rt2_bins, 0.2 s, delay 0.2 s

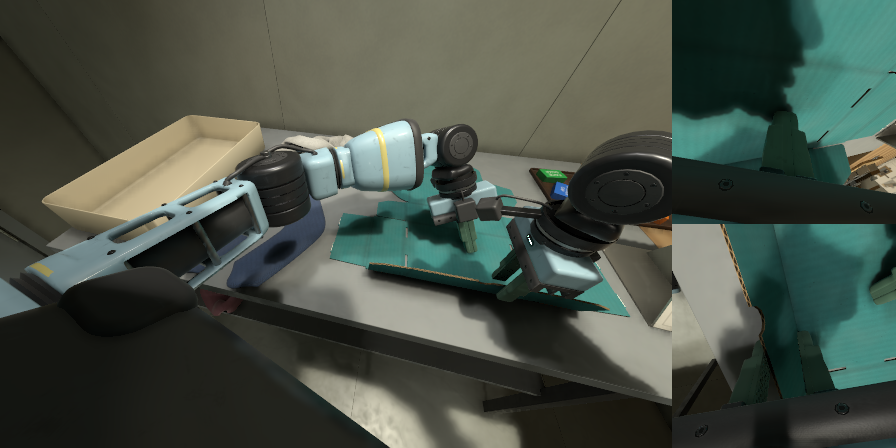R 507 -110 855, 0 1 -100, 96 27 0, 26. L 603 -61 817, -19 -54 -82, 41 -80 44, 0. Base. Head 30 47. Camera 218 40 1186, 59 34 -73, 50 -87 0

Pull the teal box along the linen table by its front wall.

0 128 128 128 128 128 127 254 128 130 141 128 128 127 254 128 128 128 128 128
